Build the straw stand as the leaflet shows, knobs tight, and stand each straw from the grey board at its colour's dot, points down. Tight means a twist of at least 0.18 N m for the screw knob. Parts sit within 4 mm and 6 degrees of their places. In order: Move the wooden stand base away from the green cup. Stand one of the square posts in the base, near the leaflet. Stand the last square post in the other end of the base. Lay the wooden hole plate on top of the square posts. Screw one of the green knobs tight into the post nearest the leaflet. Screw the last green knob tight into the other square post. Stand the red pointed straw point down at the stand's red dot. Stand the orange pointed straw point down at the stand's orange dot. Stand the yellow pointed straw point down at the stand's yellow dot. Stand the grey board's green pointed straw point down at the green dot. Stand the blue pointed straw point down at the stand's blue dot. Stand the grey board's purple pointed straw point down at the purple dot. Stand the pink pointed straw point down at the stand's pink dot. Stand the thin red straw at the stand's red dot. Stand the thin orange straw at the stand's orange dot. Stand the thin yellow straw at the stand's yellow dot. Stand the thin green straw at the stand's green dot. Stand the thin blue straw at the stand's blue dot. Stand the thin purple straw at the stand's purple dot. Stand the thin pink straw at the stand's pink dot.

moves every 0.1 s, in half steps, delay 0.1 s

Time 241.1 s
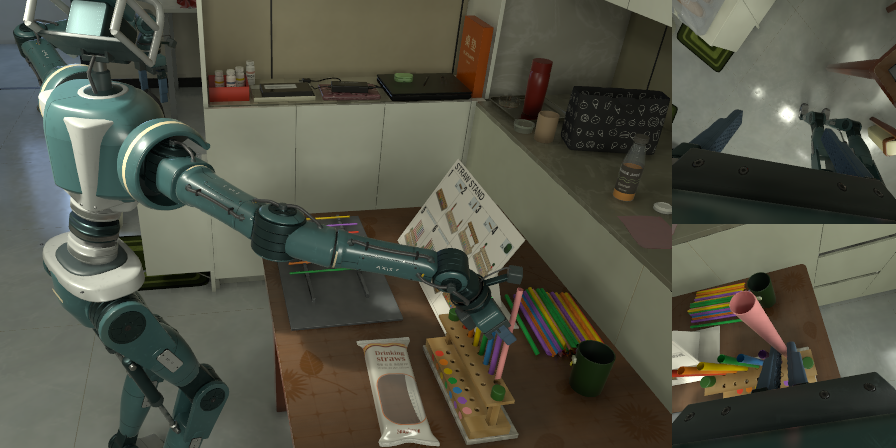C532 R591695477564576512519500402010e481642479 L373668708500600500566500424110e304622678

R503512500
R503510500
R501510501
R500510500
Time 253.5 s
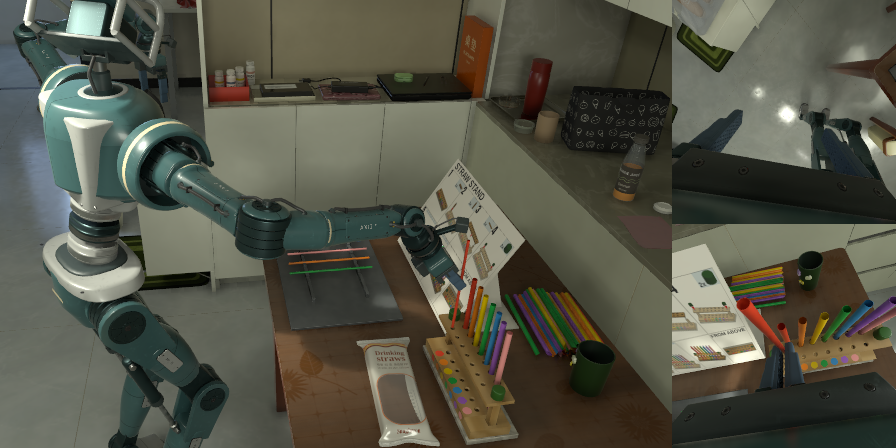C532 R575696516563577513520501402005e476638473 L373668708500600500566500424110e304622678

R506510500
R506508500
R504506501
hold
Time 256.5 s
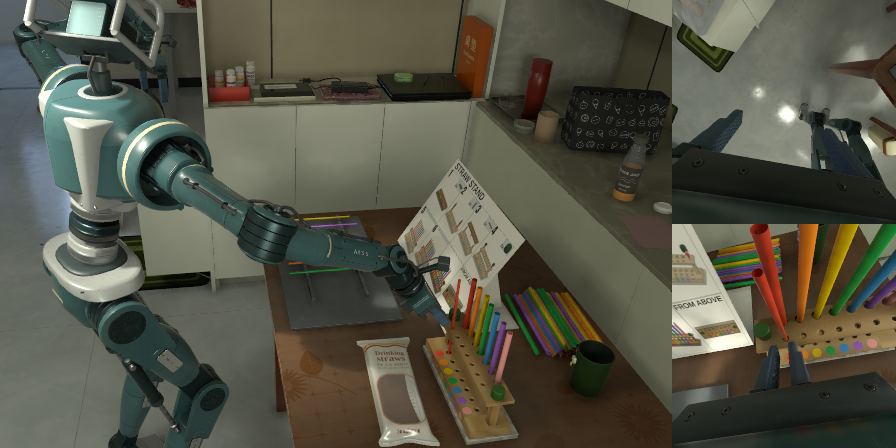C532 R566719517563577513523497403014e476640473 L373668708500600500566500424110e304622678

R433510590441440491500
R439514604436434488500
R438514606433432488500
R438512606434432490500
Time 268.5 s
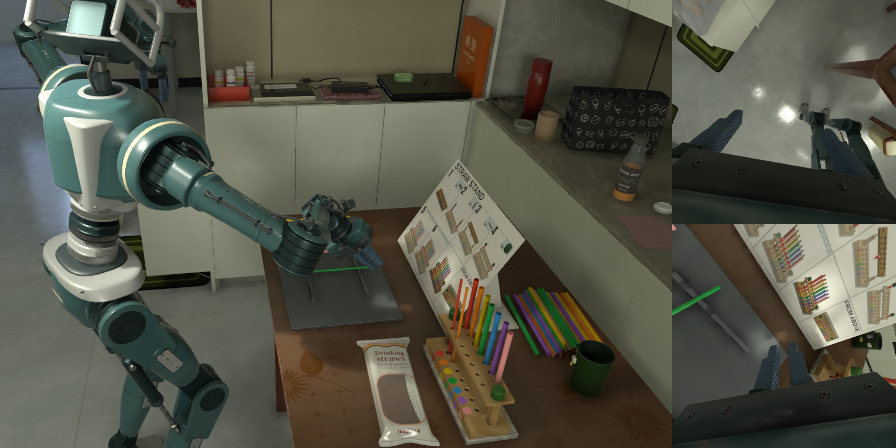C532 R534722574569572506572432484014e490661495 L373668708500600500566500425110e304622678

R448508622454454491500e527536617
R446508624453454493500e519530624
R449510621454454494500e509522626
R448510622454452491500e499514628
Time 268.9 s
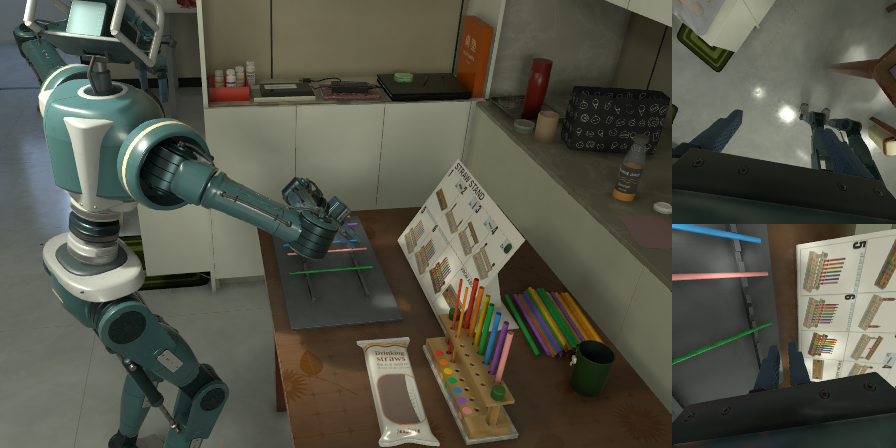C532 R521724605572569506562432539014e496671528 L373668708500600500566500425110e304622678

R448512622451450492500e489506630
R446514624449448492500e479500629
R448516622449446492500e468494627
R445518622447444490500e456490624
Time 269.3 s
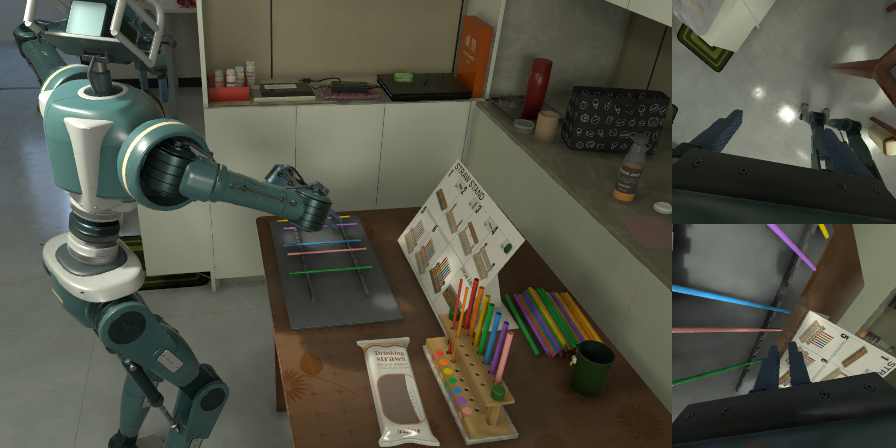C532 R511727628574567508538449577014e493672550 L373668708500600500566500425110e304622678

R447520619447444490500
R452520608450448493500
R457518596454452494500
R468524576464462495500
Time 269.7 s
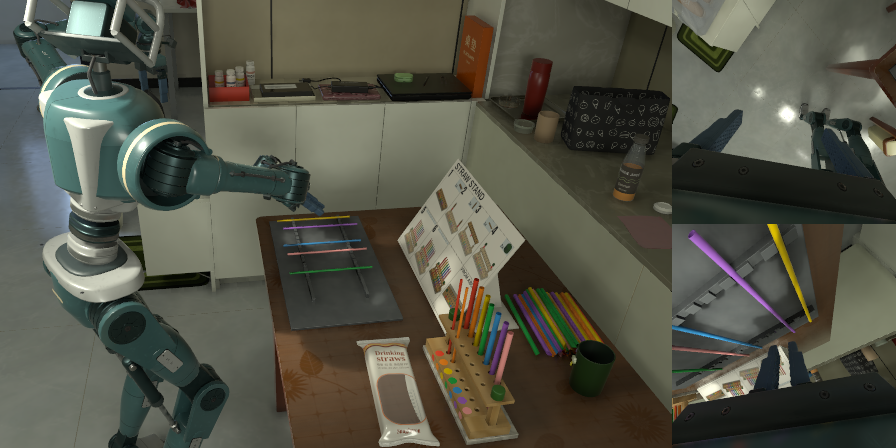C532 R499731655575565513494487599014e478670580 L373668708500600500566500425110e304622678

R476530554477474496500
R486530528487484499500
R495526509
R500516500500498500500
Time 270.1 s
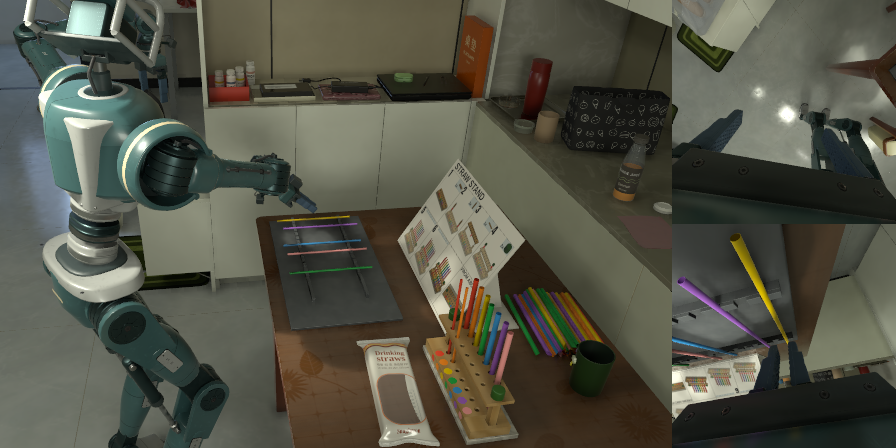C532 R495736663574565514482499598014e470671587 L373668708500600500566500424110e304622678

hold
hold
hold
hold
R500512500
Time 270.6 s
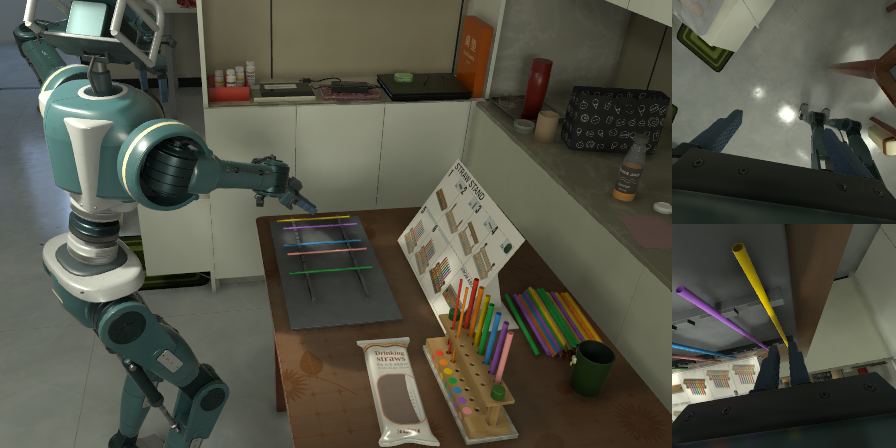C532 R495737663574565515481499598014e469672587 L373668708500600500566500424110e304623678

R499524499
R499526499499500499500
R500524500
R500522500
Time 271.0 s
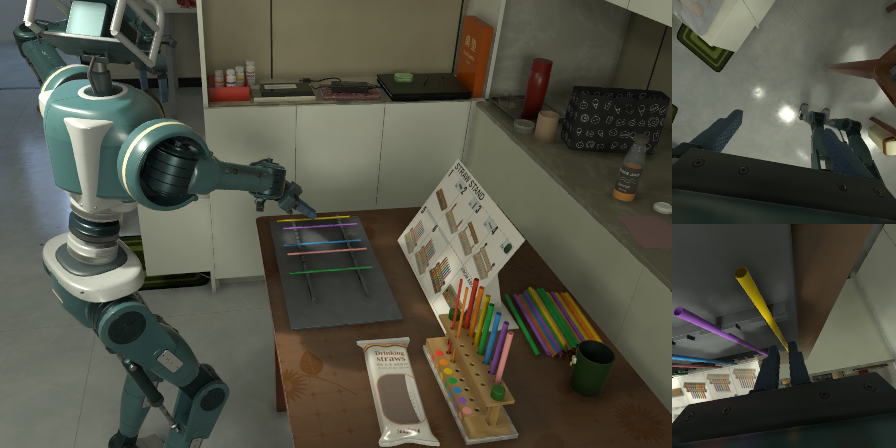C532 R495742663575565515481500598014e467674587 L373668708500600500566500425110e304623678

R500518500
R500510500
hold
hold
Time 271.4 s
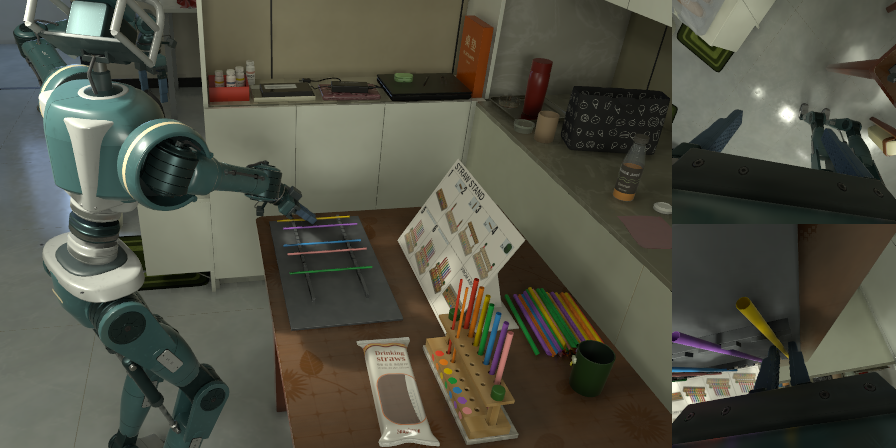C532 R495745663575565515481500598014e465676588 L373668708500600500566500424110e304623678

R500500500500500500486
hold
hold
hold
hold
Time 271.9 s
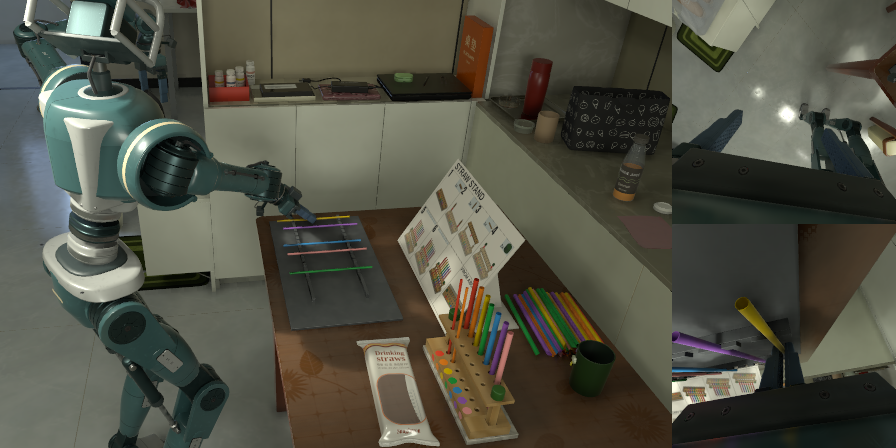C532 R495745663575565515481500598005e465676588 L373668708500600500566500424110e304623678

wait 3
R501482499
R502462494503504503500
R510446480513514503500
R518434462526526504500e560468468
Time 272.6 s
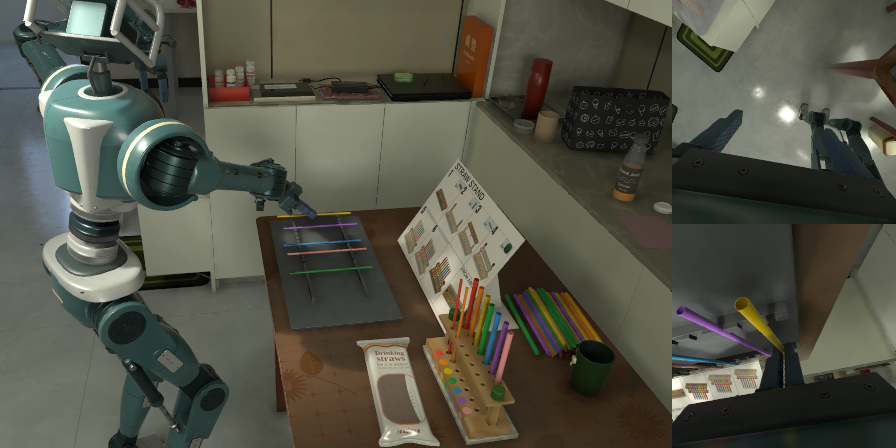C532 R495740662574565514483497599005e468674586 L373668708500600500566500425110e304623678

R528424439542542507500
R535418419553556510500
R540416407557562511500
R541418406557562511500
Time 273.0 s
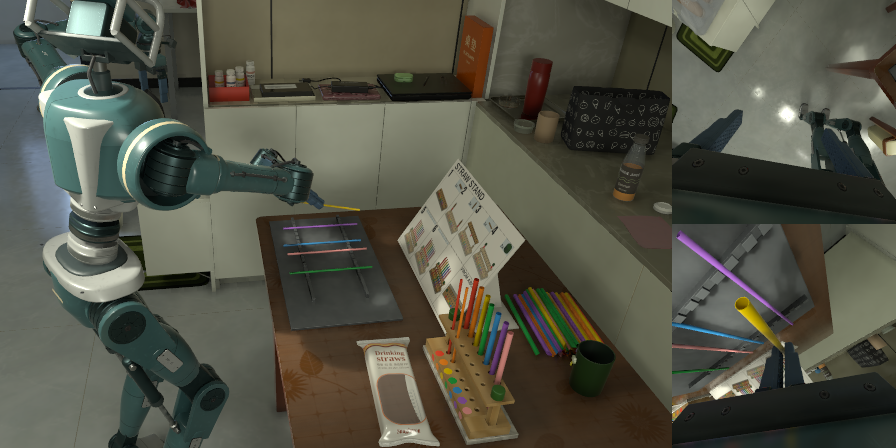C532 R502723647574566511517465592005e483668574 L373668708500600500566500424110e304623678

R544426400556560509500
R546438391554558508500
R549452385549554508500
R550464384544550507500
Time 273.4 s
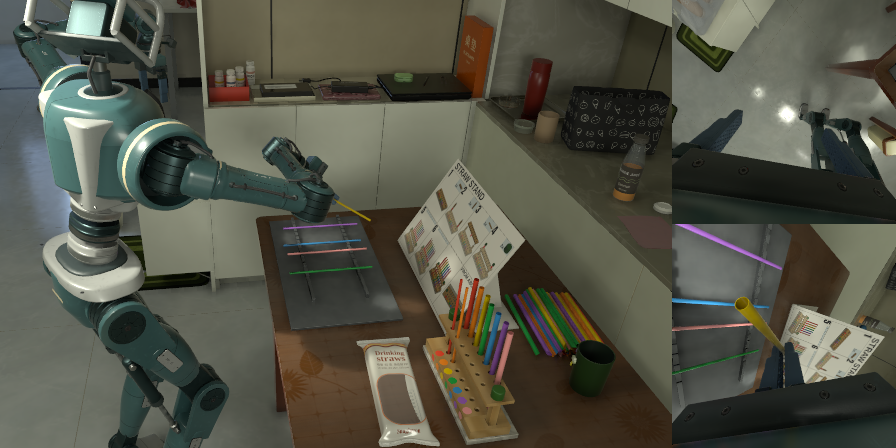C532 R511708625572569507554437555005e494667552 L373668708500600500566500424110e304623678

R550474381542544507500e514492376
R551482379539540508500e505482371
R551484379537540506500
R551486379537540506500
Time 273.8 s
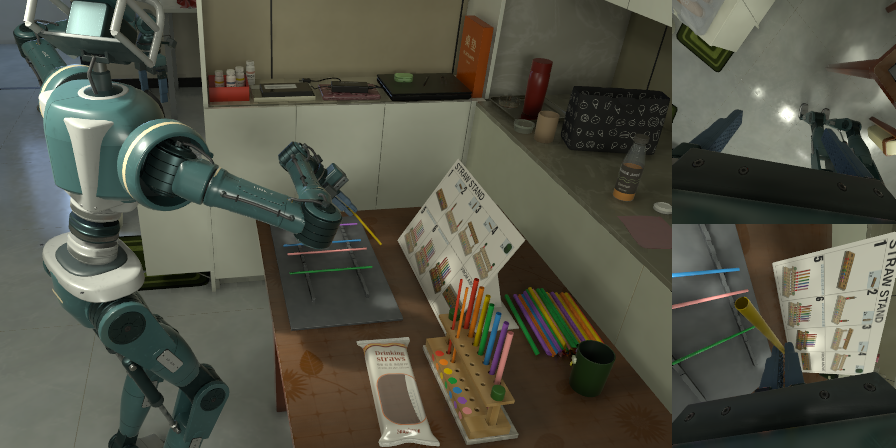C532 R522702599570571506570430513005e498666525 L373668708500600500566500424110e304623678

R550486381537538506500
R550484381537538506500
R550484381534538506500
R550486381536538508500
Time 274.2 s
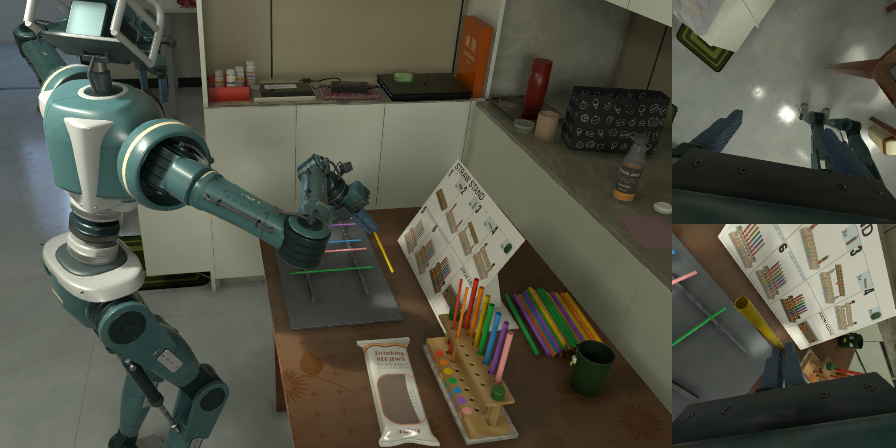C532 R534699573568573506572436472005e492658497 L373668708500600500566500424110e304623678

R548486382537538506500
R550484384536536505500
R550484384537536506500
R550484381537538506500
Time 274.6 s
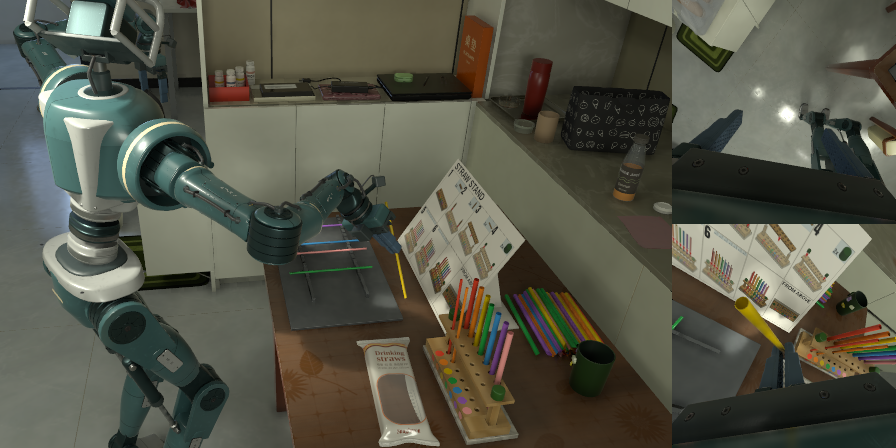C532 R545696547566575508561453437005e480643477 L373668708500600500566500425110e304623678

R548484382536538508500e447446463
R550484381536538508500e452460470
R549484385536536505500e459470477
R552486388536536505500e471480485
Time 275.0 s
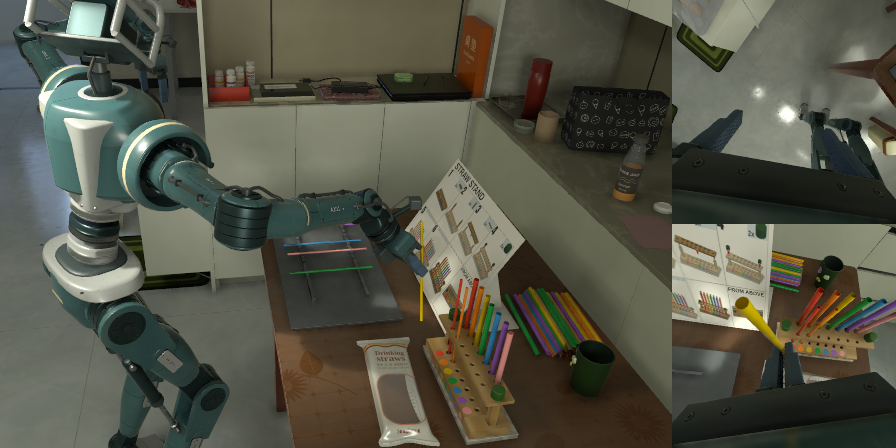C532 R558692518564576511538481409005e466629467 L373668708500600500566500425110e304623678

R556492408530530505500e497502497
R562500430523524504500
R563508462514516502500
R556514488506508502500
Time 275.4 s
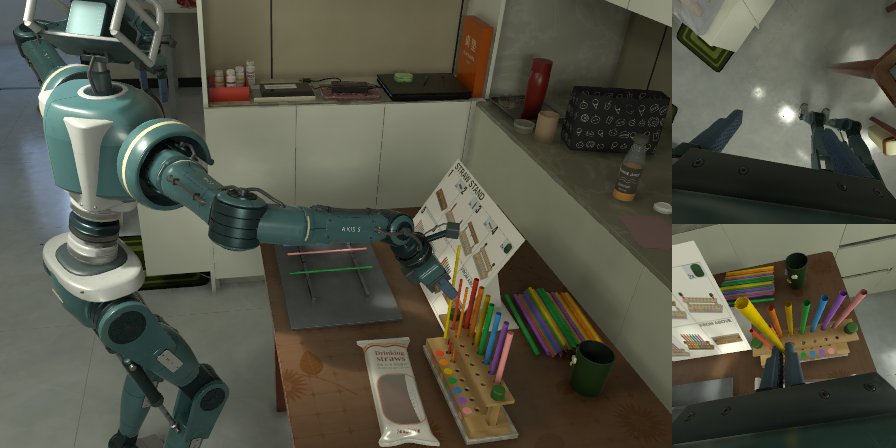C532 R571692502563576513521500402005e468631468 L373668708500600500566500425110e304623678

R540512503
R524508506
R511502502
R504500501
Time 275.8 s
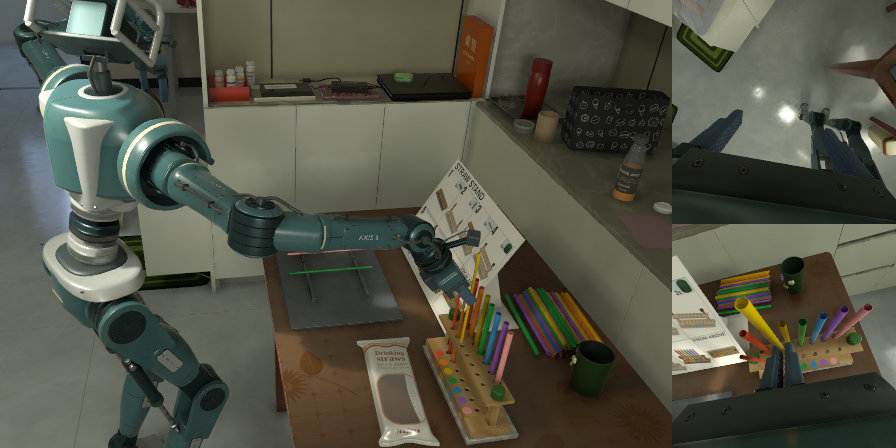C532 R577694502563577513520500402005e473636471 L373668708500600500566500424110e304623678

hold
hold
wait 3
R500502500
R499506499
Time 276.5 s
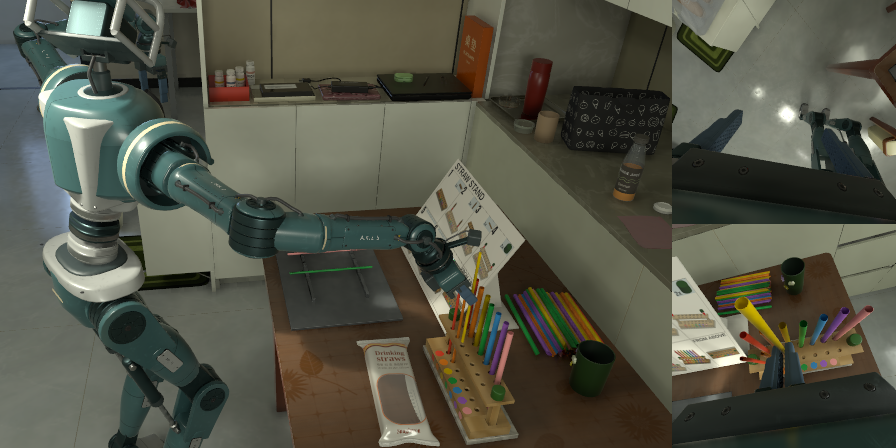C532 R577694503563577513520500402005e473636471 L373668708500600500566500424110e304622678

R497510500
R500510500
R503508500
R504508501
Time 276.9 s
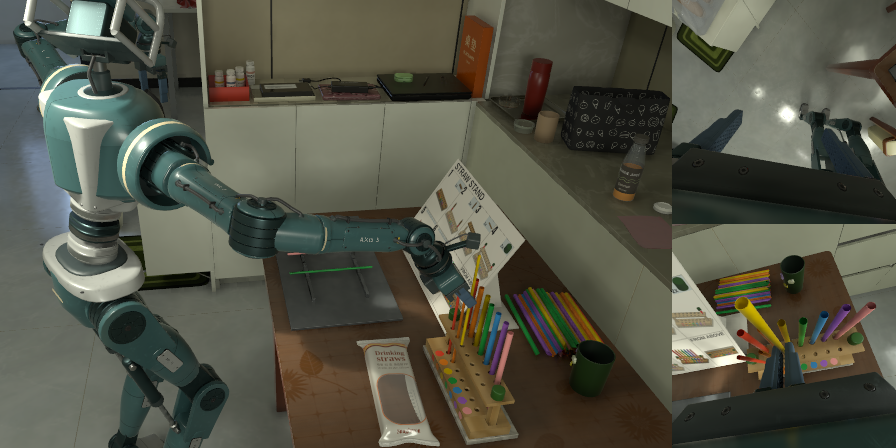C532 R577696503563577513520500402005e473636471 L373668708500600500566500424110e304622678

R504510501
R504510501
R503506500
hold
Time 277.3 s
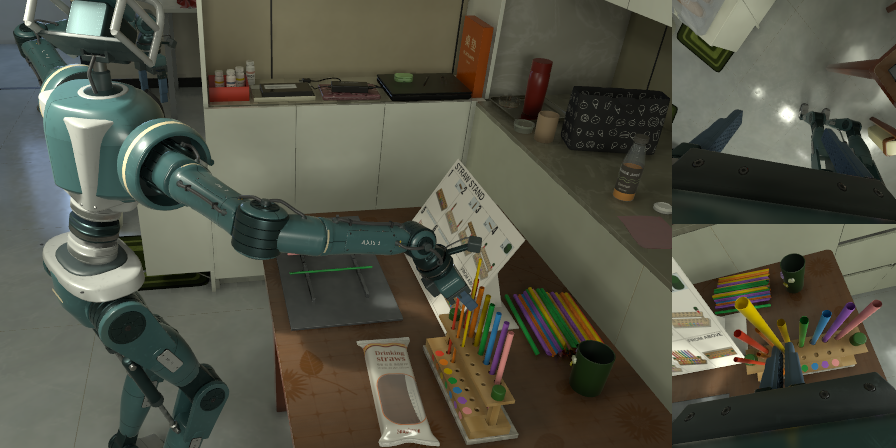C532 R578698503563577513520500402005e474637472 L373668708500600500566500424110e304622678

hold
R500522500
R500544500501500499500
R500560500
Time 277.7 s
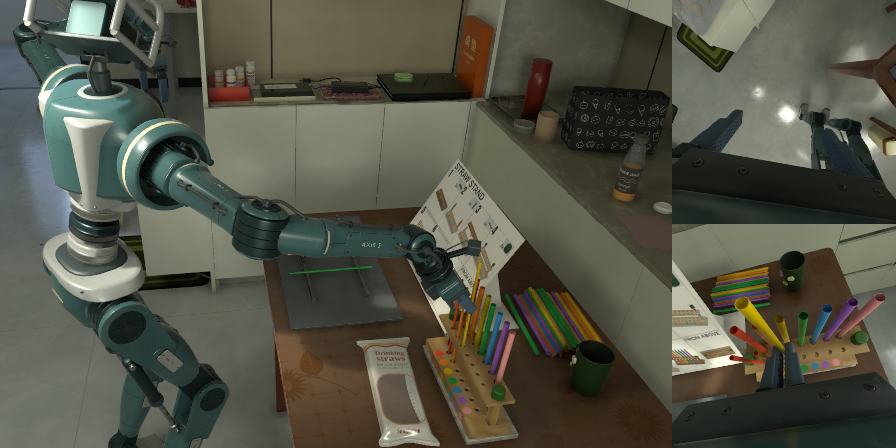C532 R578701503563577513520500402005e474637472 L373668708500600500566500424110e304622678

R500562500
R499560501
R499556501
R499544499
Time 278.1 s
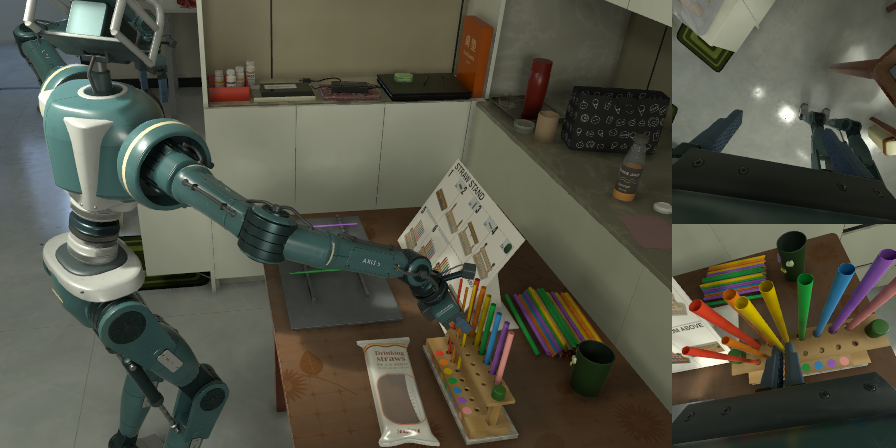C532 R578716503563576513520501402005e478642475 L373668708500600500566500424110e304622678

R500530500
R500514500
hold
hold
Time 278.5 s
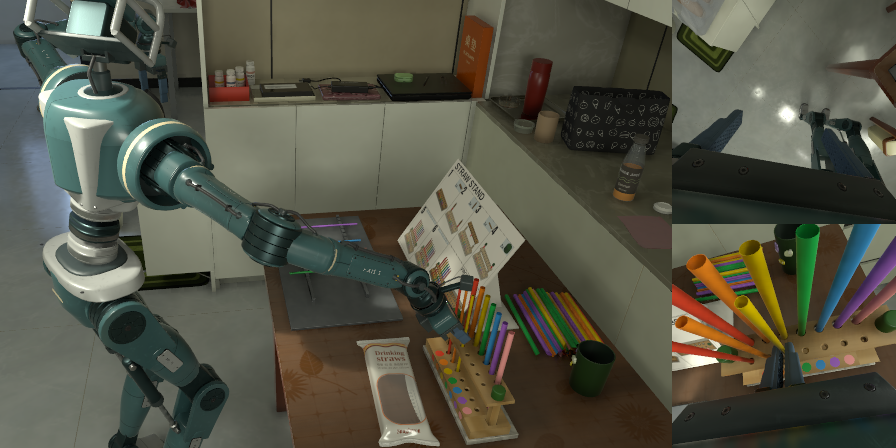C532 R578720503563576513519501402005e479643476 L373668708500600500566500425110e304623678

hold
R500500500500500500515
R500500500500500500509
hold
hold
